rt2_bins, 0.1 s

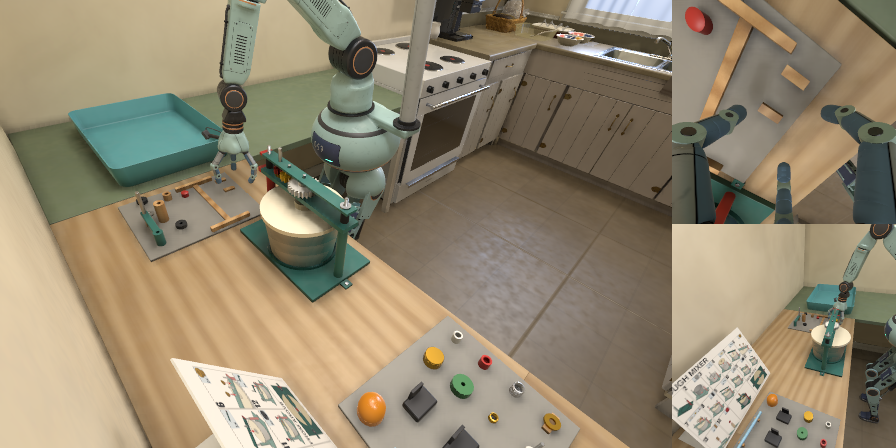R 409 -63 54, 10 0 -100, -99 -6 -10, 94, tips 0 -55 147, 47 27 146, -48 27 146. Base. Camera 828 817 661, -55 -53 -64, -74 67 7

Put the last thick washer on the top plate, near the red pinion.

0 129 128 135 128 128 128 111 128 137 128 119 123 126 137 123 127 128 128 128
